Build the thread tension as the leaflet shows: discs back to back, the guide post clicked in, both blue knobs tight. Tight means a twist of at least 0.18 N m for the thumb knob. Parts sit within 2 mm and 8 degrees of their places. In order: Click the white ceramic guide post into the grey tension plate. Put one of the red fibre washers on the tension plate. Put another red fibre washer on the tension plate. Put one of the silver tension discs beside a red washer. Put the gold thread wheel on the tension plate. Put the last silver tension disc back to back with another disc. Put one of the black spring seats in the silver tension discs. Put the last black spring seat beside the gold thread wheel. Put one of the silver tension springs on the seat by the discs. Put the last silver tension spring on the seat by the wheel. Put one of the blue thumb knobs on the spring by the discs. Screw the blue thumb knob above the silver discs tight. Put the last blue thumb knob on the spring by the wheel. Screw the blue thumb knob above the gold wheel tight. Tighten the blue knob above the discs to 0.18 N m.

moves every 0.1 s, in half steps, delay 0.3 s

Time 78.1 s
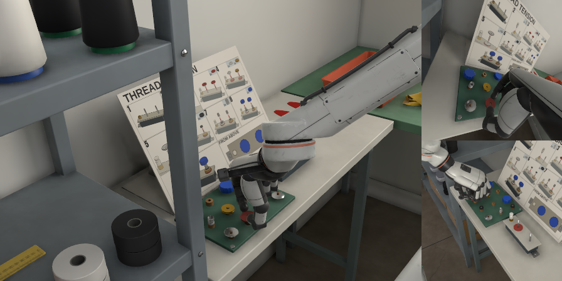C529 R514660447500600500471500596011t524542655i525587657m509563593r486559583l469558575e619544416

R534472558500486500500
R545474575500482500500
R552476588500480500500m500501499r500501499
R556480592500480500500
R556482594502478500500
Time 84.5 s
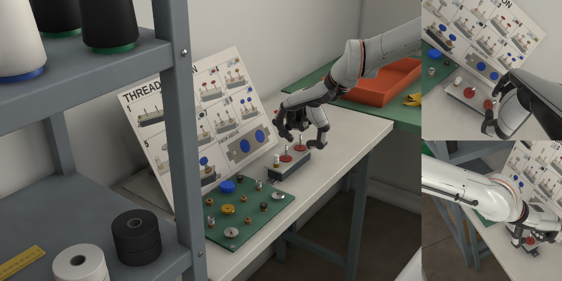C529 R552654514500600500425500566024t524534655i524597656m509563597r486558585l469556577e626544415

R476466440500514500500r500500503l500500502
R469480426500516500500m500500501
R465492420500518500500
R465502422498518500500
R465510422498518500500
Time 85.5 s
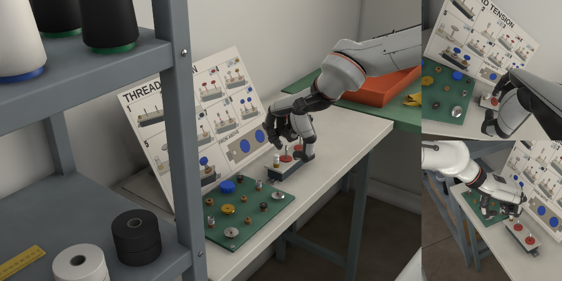C529 R540645484500600501445499583023t524535655i524598656m509562606r486557594l470555584e643546404

R490542473498508500500
R497534488498504502500
R498520498498502502500
R500508500
hold
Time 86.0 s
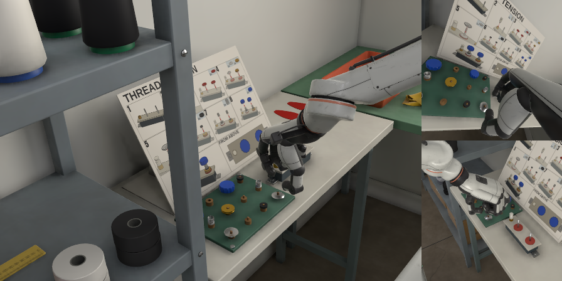C529 R533655470501600501457499590023t524535655i524598656m509562606r486557594l470555584e640545411

R502498500
hold
hold
hold
R502498502
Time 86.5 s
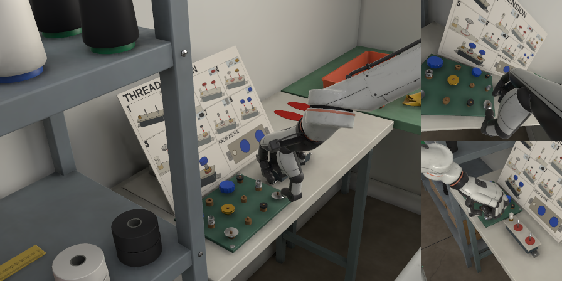C529 R533658469500600500458500591023t524535655i524598656m509562606r486557594l470555584e638545412

R502498504
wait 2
R502508500i500499500
R502516502
R502520502
R502520500
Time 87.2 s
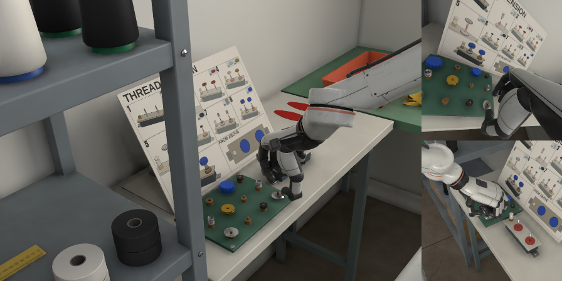C529 R533658469500600500457500590023t524535655i524598656m509562606r486557594l470555584e638545412

R502516500
R502510500
R500504500
hold
hold
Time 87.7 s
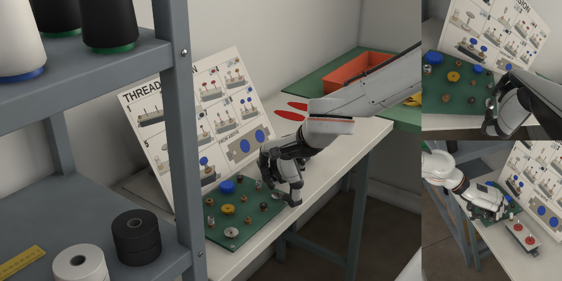C529 R533663470500600500457500591023t524535655i524597656m509562606r486557594l470555584e635544413

hold
Rt500505500i500496501
hold
Ri500495500
Rt500502500i500494500
Rt501502500i501494500
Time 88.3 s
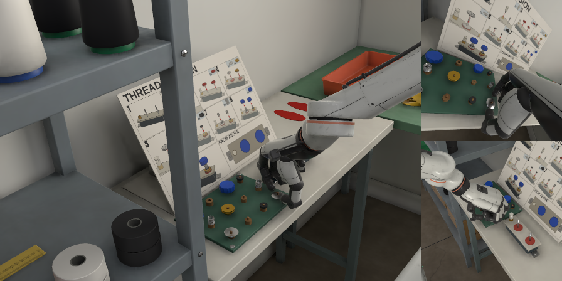C529 R533663470500600500458500591019t524538655i524596657m509562606r486557594l470555584e635544413

Ri501495500
Rt500503500i501494500
Rt500503500i501494500
Rt500500499i500499499
Rt500502498i500497497m500500498r500500498l500500499
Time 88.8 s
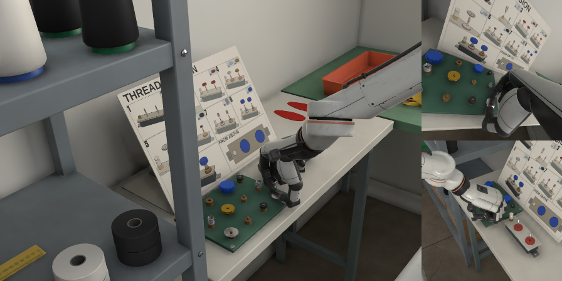C529 R533663470500600500458500591012t525542655i525588657m509561605r486557594l470555584e635544413

Rt500503498m500500496r500500496l501501496
Rt500504499i500496499m500500495r500500496
Rm500500495r500500496l501501496
Rm500500496r500501496l500501497
Rm500500496l500501497
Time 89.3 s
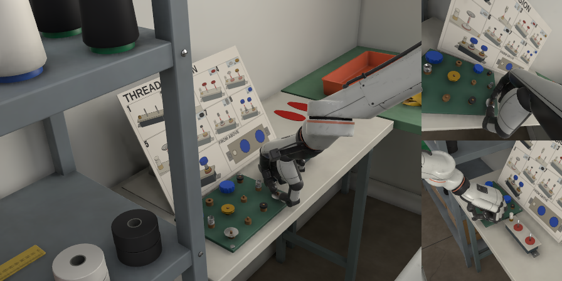C529 R533663470500600500458500591010t524543654i525586656m509562603r486557592l470556583e635544413

Rt501503499m500501497r499501497
hold
R502500500
R502494500
R502486500
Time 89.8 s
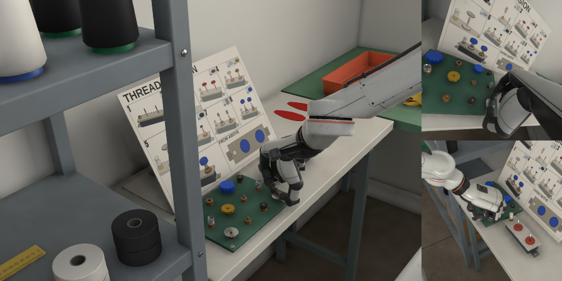C529 R533663470500600500457500591009t524543654i525585656m509562596r486558586l470558577e635544413

R500478500t500504499i501496498r500501499
R502474502
R502468506500496500500
R505460518500490500500
R510452535500482500500
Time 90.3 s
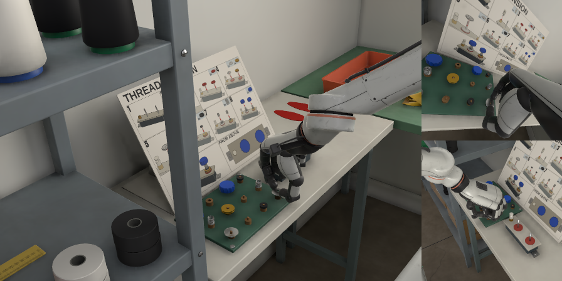C529 R533660470500600500458500591009t525544654i525585657m509563596r486558585l470558577e637545412

R513456549498478498500
R516464559498476498500
R518470565500476500500
R520474567502478502500
R520480565502478500500
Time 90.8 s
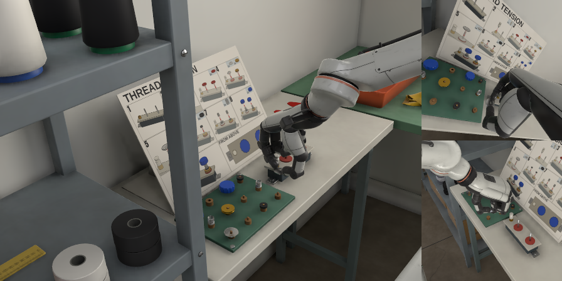C529 R535649478501600499445501583009t525544654i526585656m509563596r486559585l470558577e642546408

R518484565502478500500
R516492559502482500500
R515498549502486500500
R510508529502492500500
R505512512
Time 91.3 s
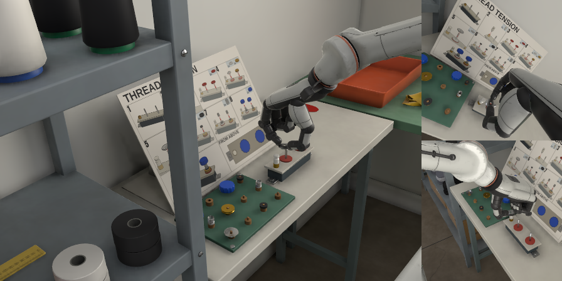C529 R539643496500600499428501570009t525544654i526585657m509563596r486559585l470558577e636545406

hold
hold
R500500498
hold
hold
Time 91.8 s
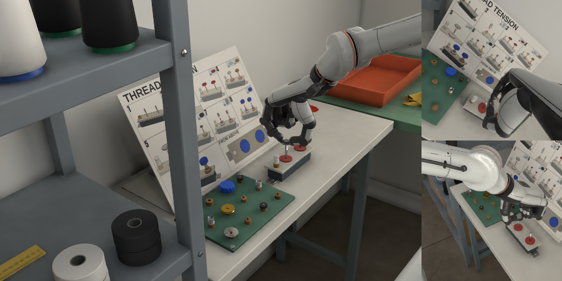C529 R541645502500600500425500566009t525544654i526585657m509563596r486559585l470558577e631544409

R502500500
R502504500
R502508500
R502510500
R502508500
R502506500
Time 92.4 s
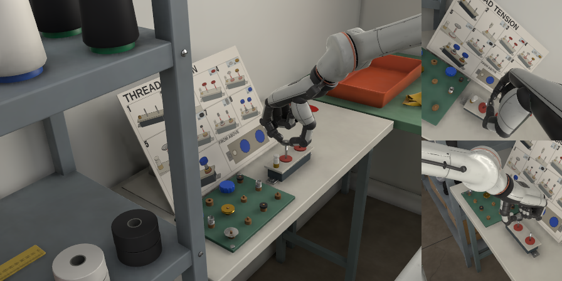C529 R541646501500600500425500566009t525544654i526585657m509563596r486559585l470558577e631544409

hold
R500502500
R500504500
R500508500
R500506500
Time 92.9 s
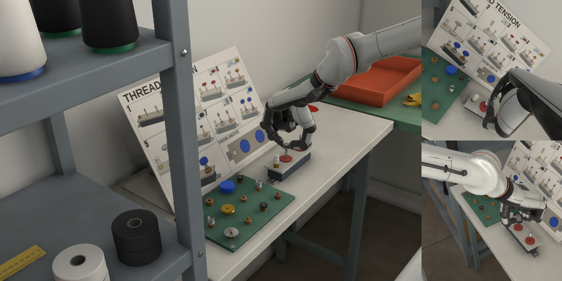C529 R541648502500600500425500566009t525544654i526585657m509563596r486559585l470558577e631544410

hold
hold
R502506500
R502512500
R502518498
R502520498
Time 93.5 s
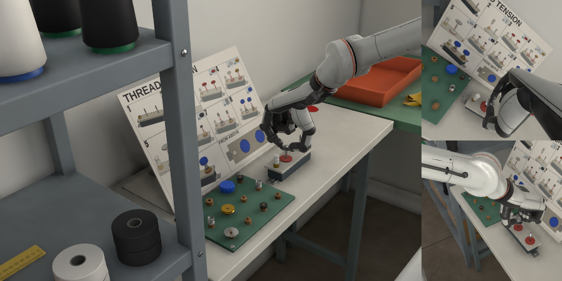C529 R541649501500600500425500566009t525544654i526585657m509563596r486559585l470558577e630544411

R500520500
R500516500
R500510500
R502504500
R502502500
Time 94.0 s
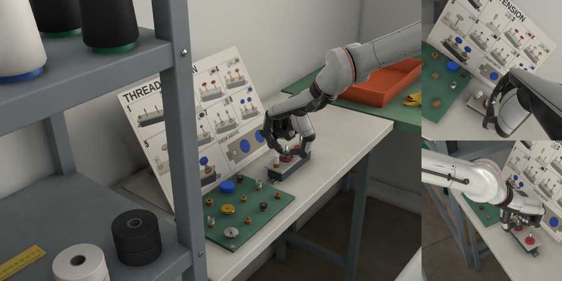C529 R541654501500600500425500566009t524544654i525585657m509563596r486559585l470558577e629544412

hold
hold
hold
Rt501502499i500498499
R500496498t500500501i500499500
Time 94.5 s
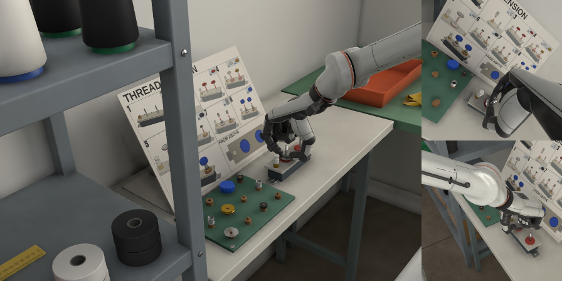C529 R541656502500600500425500566009t524544654i526585657m509563596r486559585l470558577e628544413

Rt500499500i500501500
R502496500t500498500i500502500
R502496500t500497500i500503500
R502494500t500496500i499506500m500500502r500500501l500500501
R500488500t499491501i499510500m500499505r500498504l500499502
R500482498t499495500m500499507r500499507
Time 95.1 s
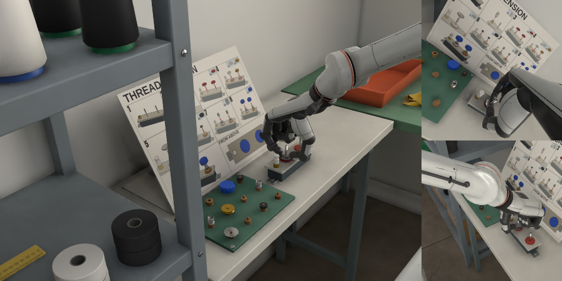C529 R541655501500600500425500566010t525543655i525586657m509563596r486559585l470558577e629544413

R495478492i499505500m500500506r500499506l500500502
R485478483500502500500m500500504r500500503l500500502
R472482470500506500500r500500502l500500502
R461486455500508500500m500500502r500500502l501500502
R450492441500510500500l501500502
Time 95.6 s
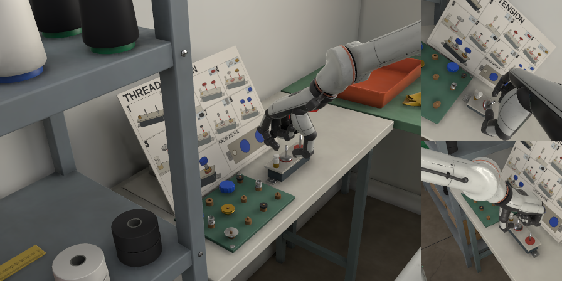C529 R541652501500600500425500566022t524535655i524597657m509562603r486557591l469557580e630544411

R442498432500512502500l501500502
R439504426498512502500l500499502
R437508424498512500500
R435510424498514500500
R437510426498514502500l501500501
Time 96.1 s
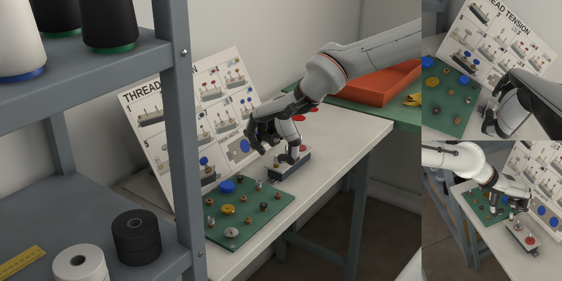C529 R529649487500600501431500572022t524536655i524597657m509562606r486557594l470557583e633544411

R440510430498512502500
R444512434498512502500
R455514447500508502500
R467516460498506502500
R479516477
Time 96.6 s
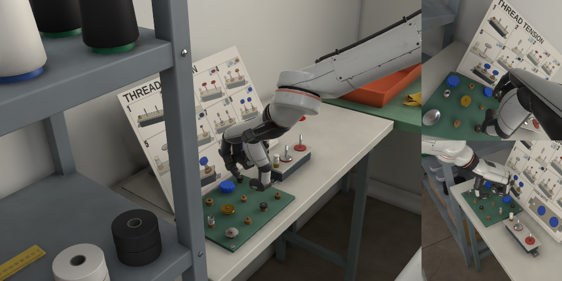C529 R512652467501600500441500581022t524536655i524597657m509562606r486557594l470556585e625544416

R491516489
hold
R502502500500500500500
hold
hold
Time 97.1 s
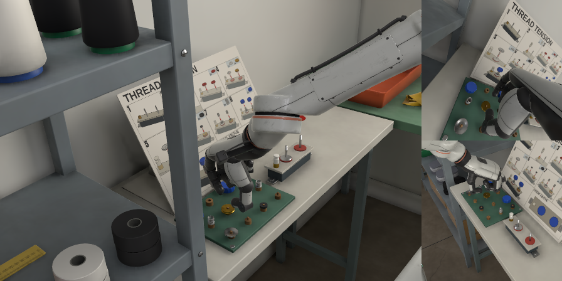C529 R503656457500600500445500584022t524536655i524597657m509562606r486557594l470556585e617544417

R502506498
R502512496
R502514498
R502512500
R502510500
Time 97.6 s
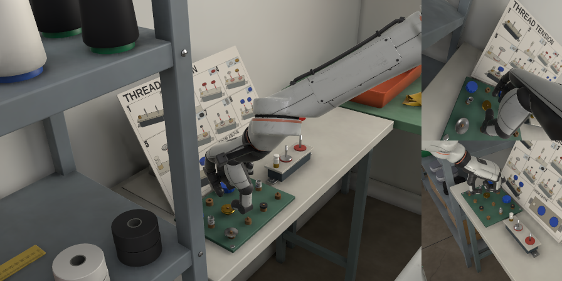C529 R503657457500600500445500584022t524536655i524597657m509562606r486557594l470556585e616544418

R502508500
R502504500
hold
hold
Rt500503500i500497500
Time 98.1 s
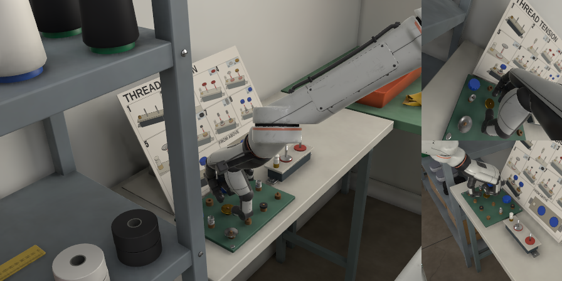C529 R503660456500600500446500584022t524536655i524597657m509562606r486557594l470556585e615545418

Rt501505500i501495500
Rt501505500i501495500
Ri501495500
Rt500502500i500495500
Ri500495500
Rt500502500i500495500
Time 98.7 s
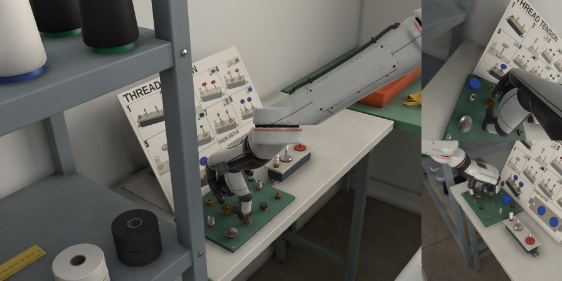C529 R503661456500600500446500584015t524540655i525592657m509562606r486557594l470556585e615545418

Rt500503500i501494500
Rt500504500i501494500
Rt500504500i500499499
Rt500501499i500497498
Rt501503498i501495497m500500497r500500498l500500498
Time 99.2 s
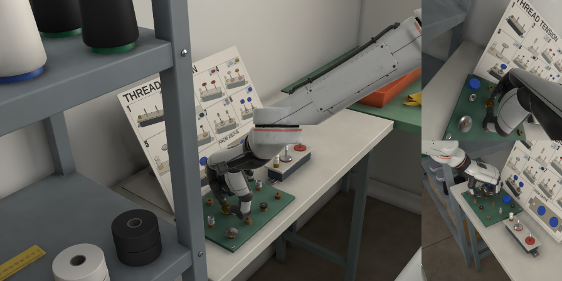C529 R503661457500600500446500584009t524544655i525586658m509562606r486557594l470556585e615545418

Rt501505497i502492496m500499495r500500496l500500496
Rr500500496l501500496
Rm500500495r500500496l501501496
Rm500500495r500500496l501501496
Rr500500496
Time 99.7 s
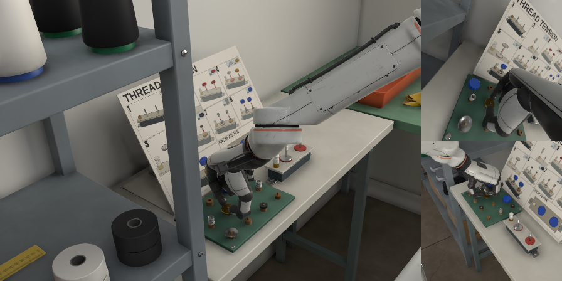C529 R503661457500600500446500584009t525544655i526586657m509561602r486557591l470556582e614545418

Rm500500496r500501496l500501497
Rm500500496r500501496l500501497
hold
R502494500m500501496r499501496l500501497
R502486500
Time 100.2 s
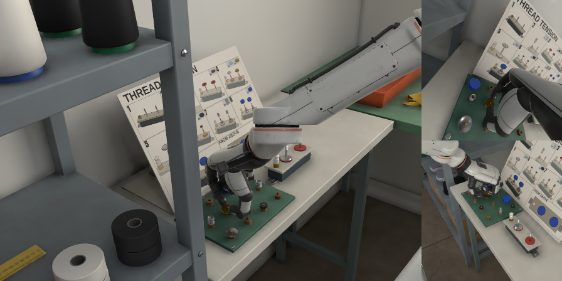C529 R503661457500600500446500584009t525544655i526586657m509561595r486557585l470558576e615545418

R500480500
R502476500i501493497m500502498r500502499l500501499
R508472507500498500500
R517468517
R530468536500496500500r499502499
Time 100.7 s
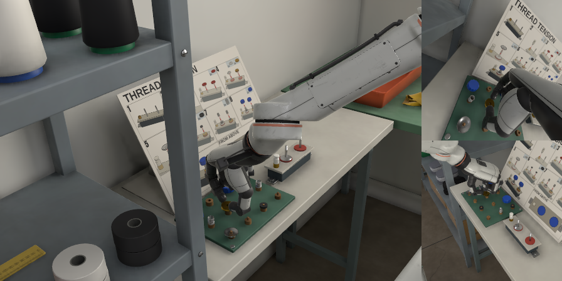C529 R503658457500600500445500584009t525543655i526585657m509562590r486558581l469559573e616545418

R545472551500492500500
R558474566500490500500
R565476574500490500500
R569478581500490500500
R571482583500490500500
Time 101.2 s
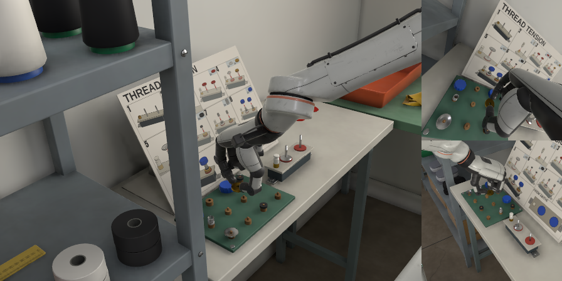C529 R511650465500600500441500581010t525543655i526585657m509564589r485561579l469560572e624544416

R573484585502490498500
R571482581502490498500
R569482579502490498500
R569484579502490500500
R567488577502490498500
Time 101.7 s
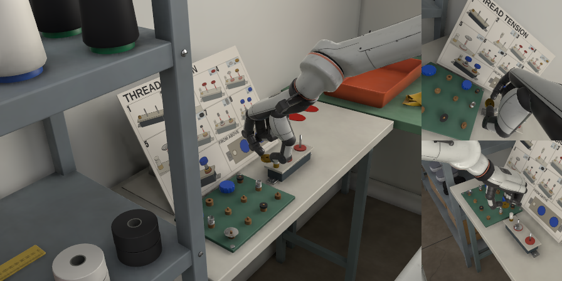C529 R530645488500600499433500574010t525543655i526585657m509564589r485561579l469560572e634544411

R565490574502490498500
R554496562502492498500
R543502549502494498500
R528510532
R515512517
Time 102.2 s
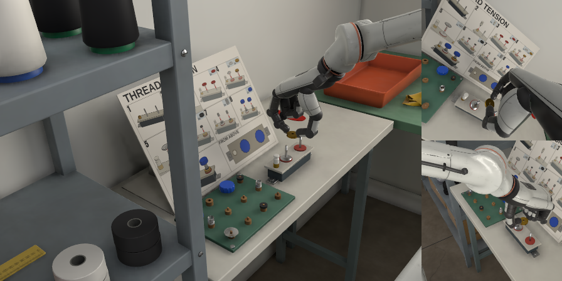C529 R547642508499600500426500568010t525543655i526585657m509564589r485561579l469560572e631544409

R506510504
hold
hold
hold
hold
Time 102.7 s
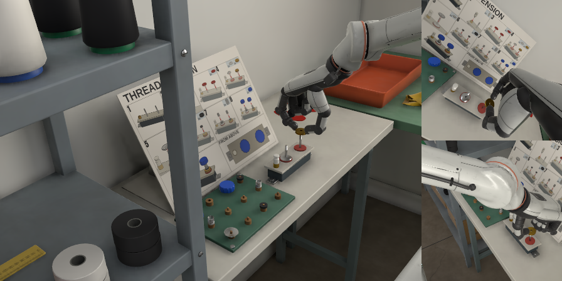C529 R552644514500600500425500566010t525543655i526585657m509564589r485561579l469560572e628544412

R500502500
R500506500500498500500
R500506500
R500504502
R500502500
R502504500
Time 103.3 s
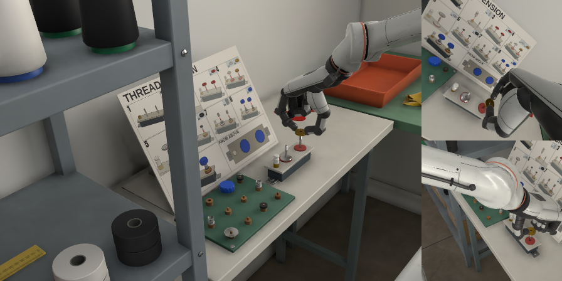C529 R552645514500600500425500566010t525543655i526585657m509564589r485561579l469560572e628544412

R502506500
R502508500
hold
hold
R500500498
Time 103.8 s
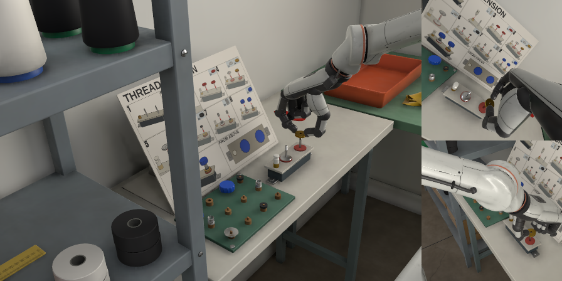C529 R552646515500600500424500566010t525543655i526585657m509564589r485561579l469560572e628544413

hold
hold
hold
R502506500
R502514500
R500520500
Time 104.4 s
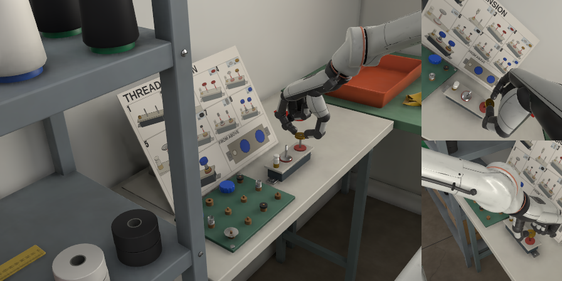C529 R552647514500600500424500566010t525543655i526585657m509564589r485561579l469560572e628544413

R500524500
R500524498t500507497
R502518500
R502512500
R500508500
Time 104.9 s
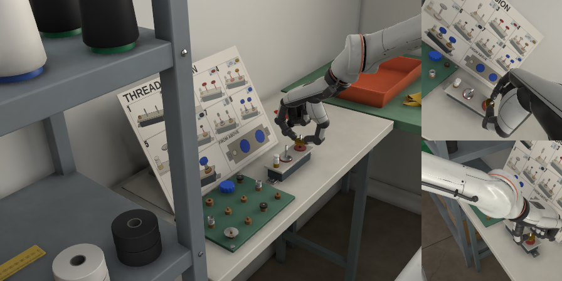C529 R552652515500600500424500566010t525543655i526585657m509564589r485561579l469560572e627544415

hold
hold
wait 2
Rt500505498i500496499
R502496500t500502499i500498499
Rt500499500i500501500
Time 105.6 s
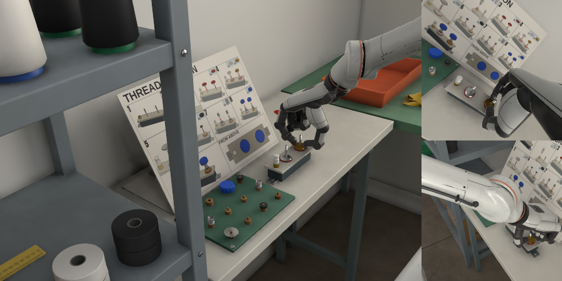C529 R552655515500600500424500566010t525543655i526585657m509564589r485561579l469560572e626544416

R500496500t500498500
R500496500t500497500i500503500
R500494498t499494500i499508499m500498506r500498505l501497503
R502488498t499492500i499511499m500497510l500498504
R502482498t499495500m500497511r501496506l501497508
